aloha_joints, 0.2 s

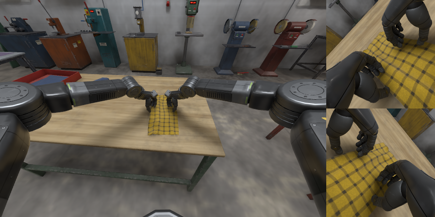R joints 110 23 -113 75 87 -41 35, 659 -57 837, -2 6 -100, 91 41 0, 35, tips 15 22 124, 21 72 125, 4 72 125, -13 73 122, -27 74 109. L joints 110 24 -111 76 87 -41 33, 658 63 837, -2 -6 -100, -90 43 -1, 36, tips 15 -21 124, 21 -72 125, 4 -72 125, -13 -72 122, -28 -75 109. Torso joints 182. Base. Camera 168 0 1271, 74 -1 -67, -1 -100 0
[1.913, 0.421, -1.944, 1.323, 1.519, -0.712, 0.580, 0.37, 0.015, -0.021, 0.124, 0.021, -0.072, 0.125, 0.004, -0.072, 0.125, -0.013, -0.072, 0.122, -0.028, -0.075, 0.109, 1.924, 0.398, -1.964, 1.312, 1.516, -0.711, 0.615, 0.37, 0.015, 0.022, 0.124, 0.021, 0.072, 0.125, 0.004, 0.072, 0.125, -0.013, 0.073, 0.122, -0.027, 0.074, 0.109, 0.182, 0.000, 0.000, 0.000]

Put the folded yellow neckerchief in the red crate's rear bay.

[1.895, 0.415, -1.949, 1.318, 1.497, -0.697, 0.595, 0.37, 0.015, -0.021, 0.125, 0.021, -0.072, 0.125, 0.004, -0.072, 0.125, -0.013, -0.072, 0.122, -0.028, -0.074, 0.109, 1.907, 0.397, -1.969, 1.316, 1.489, -0.689, 0.637, 0.37, 0.015, 0.021, 0.125, 0.021, 0.072, 0.125, 0.004, 0.072, 0.125, -0.013, 0.073, 0.122, -0.027, 0.074, 0.109, 0.182, 0.000, 0.000, 0.000]
